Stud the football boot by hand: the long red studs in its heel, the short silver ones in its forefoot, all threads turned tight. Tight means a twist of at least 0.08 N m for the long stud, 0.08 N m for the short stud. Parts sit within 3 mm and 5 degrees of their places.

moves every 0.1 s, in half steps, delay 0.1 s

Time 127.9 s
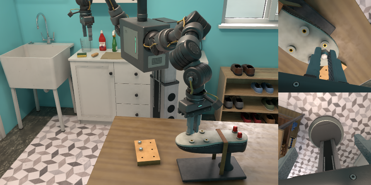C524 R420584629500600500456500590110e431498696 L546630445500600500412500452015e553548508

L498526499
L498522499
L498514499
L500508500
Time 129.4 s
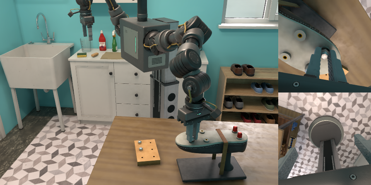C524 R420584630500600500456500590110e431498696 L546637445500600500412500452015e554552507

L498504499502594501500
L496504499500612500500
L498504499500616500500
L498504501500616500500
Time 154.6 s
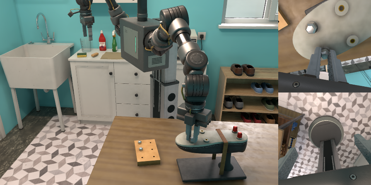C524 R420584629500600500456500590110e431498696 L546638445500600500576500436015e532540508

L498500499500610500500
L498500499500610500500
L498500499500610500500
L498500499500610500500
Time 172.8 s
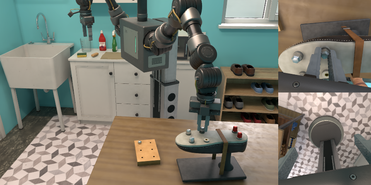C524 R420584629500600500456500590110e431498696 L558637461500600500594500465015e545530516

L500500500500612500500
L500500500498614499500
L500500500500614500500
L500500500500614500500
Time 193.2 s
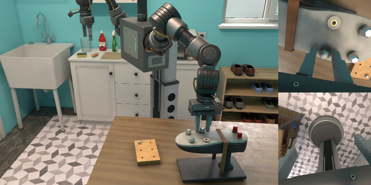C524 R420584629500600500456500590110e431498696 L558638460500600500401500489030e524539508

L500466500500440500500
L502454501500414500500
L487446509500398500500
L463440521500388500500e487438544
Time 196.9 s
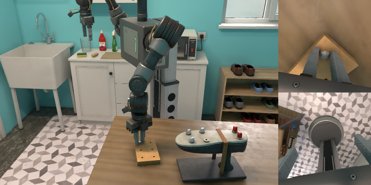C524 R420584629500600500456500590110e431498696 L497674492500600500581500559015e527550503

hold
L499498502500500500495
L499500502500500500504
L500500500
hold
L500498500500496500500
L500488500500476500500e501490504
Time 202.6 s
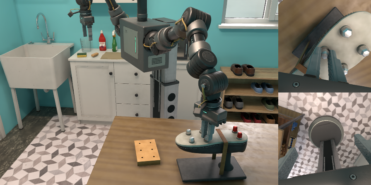C524 R420584630500600500456500590110e431498696 L559637446500600500451500587015e553543511

L500504500500616500500
L500504500501614498500
L500504500501614498500
L500504500500614500500
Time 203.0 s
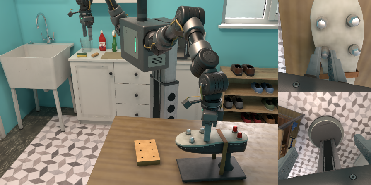C524 R420584630500600500456500590110e431498696 L559637446500600500533500594015e547540510

L500504500500614500500
L500504500500616500500
L500504500500616500500
L500504500500616500500
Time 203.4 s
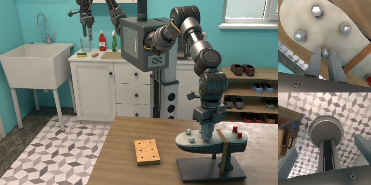C524 R420584630500600500456500590110e431498696 L559637446500600500588500548015e542540509

L500504500500614500500
L500504500500616500500e475518487
L500502500500614500500
L500502500500616500500
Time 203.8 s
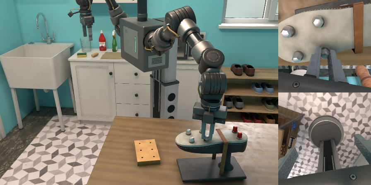C524 R420584629500600500456500590110e431498696 L559637446500600500590500456015e538542507

L500502500500616500500
L500500500500616500500
L500500500498614499500
L500498500498608499500
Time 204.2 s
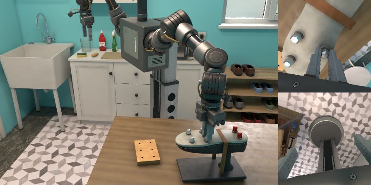C524 R420584629500600500456500590110e431498696 L559637446500600500536500407015e534546505

L500498500500566500500
hold
L500498500500504500500
hold
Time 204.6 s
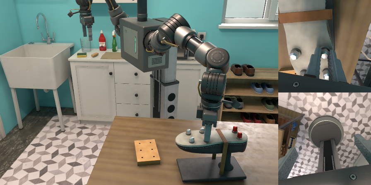C524 R420584629500600500456500590110e431498696 L559637446500600500475500403015e533549504

hold
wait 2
L500498500500500500510
L500498500500500500509
hold
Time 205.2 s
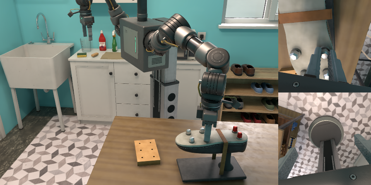C524 R420584629500600500456500590110e431498696 L559637446499600500475500403020e533549504

hold
L499500502500474500500
L498502501500430500500
L498502501500400500500
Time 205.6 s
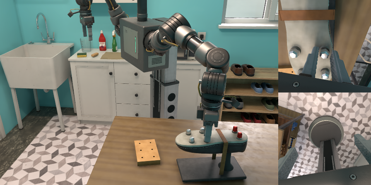C524 R420584629500600500456500590110e431498696 L559637446499600500489500401024e533548504

L500500500500388500500e506486508
L500500500501386498500
L500500500501388498500
L499500502500386500500
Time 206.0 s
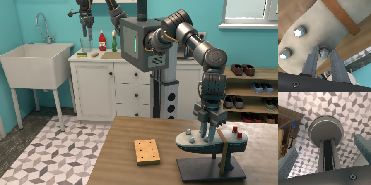C524 R420584629500600500456500590110e431498696 L559637446500600500557500418024e535545506

L501500502500388500500
L500498500500388500500
L500500500500390500500
L500500500500388500500
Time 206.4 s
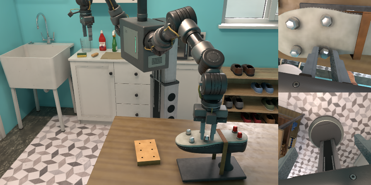C524 R420584629500600500456500590110e431498696 L559637446500600500599501488024e540541508

L500500500501388498500
L500498500501388498500
L499498502500386500500
L499500502500388500500
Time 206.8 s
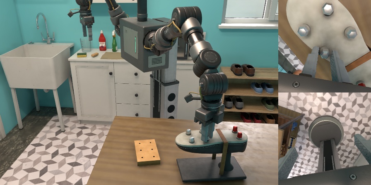C524 R420584629500600500456500590110e431498696 L559637446500600500568500573024e545540510

L500500500500388500500
L500500500500388500500e516506501
L500500500500388500500
L500500500501388498500
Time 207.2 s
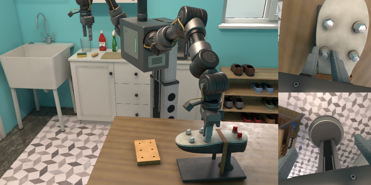C524 R420584629500600500456500590110e431498696 L559637446500600500491500600024e550540511

L498498499502388501500
L500498500500412500486
L499500502500456500500
L499500502
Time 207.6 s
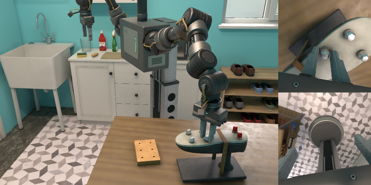C524 R420584629500600500456500590110e431498696 L559637446500600499429500571023e554543511

hold
hold
hold
L500500500500526500500
L500500500500574500500
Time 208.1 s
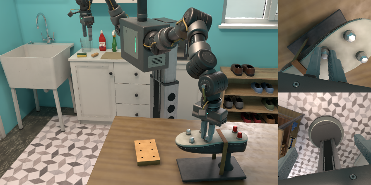C524 R420584629500600500456500590110e431498696 L559637446500600500428500570015e554543511

L500500500500608500500
L500500500500618500500
L500500500501620498500
L500500500499620498500e468488497
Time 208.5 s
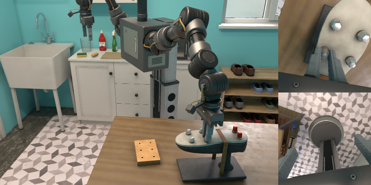C524 R420584629500600500456500590110e431498696 L559637446499600500489500599015e551541511

L500500500498620499500
L500500500500618500500
L501500498500618500500
L501500498500618500500
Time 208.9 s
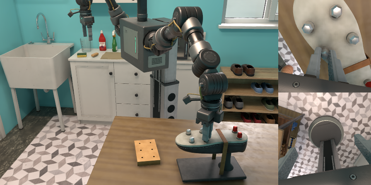C524 R420584629500600500455500590110e431498696 L559637446500600500571500571015e545540510

L501500498498618499500
L501500498498620499500e470508489
L501500498500620500500
L501500498500620500500
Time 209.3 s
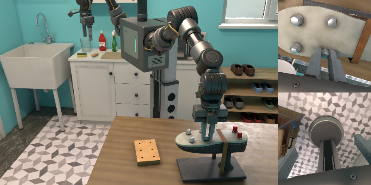C524 R420584629500600500456500590110e431498696 L559637446500600500600500490015e540541508

L501500498498620499500
L501500498498620499500
L498500499500618500500
L498500499500618500500
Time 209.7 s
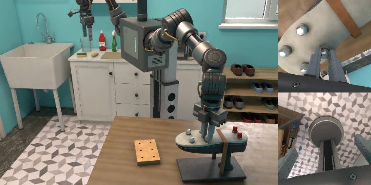C524 R420584629500600500456500590110e431498696 L559637446500600500554500416015e535544506

L498500499500620500500
L498500499500620500500
L500500500500618500500e489534487
L500500500500620500500
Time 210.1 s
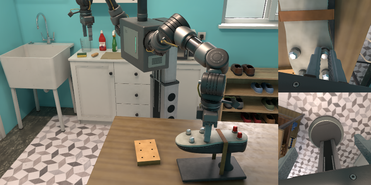C524 R420584629500600500455500590110e431498696 L559637446500600500470500405015e532549503

L500500500500618500500e498518493
L498500499500618500500e499506498
L499500502500594500500
L499500502500548500500
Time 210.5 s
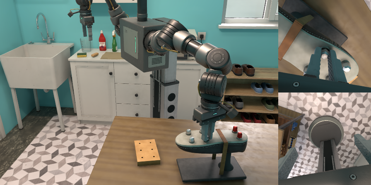C524 R420584629500600500456500590110e431498696 L559637446500600500412500453015e531554502

hold
hold
hold
L499500502500498500510
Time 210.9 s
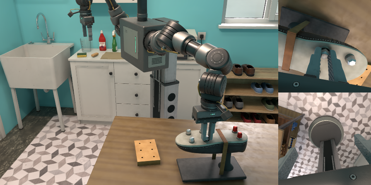C524 R420584629500600500456500590110e431498696 L559637446500600500401500484015e530555501

L499500502500498500509
hold
L500500500500500500500
L500500500500474500500
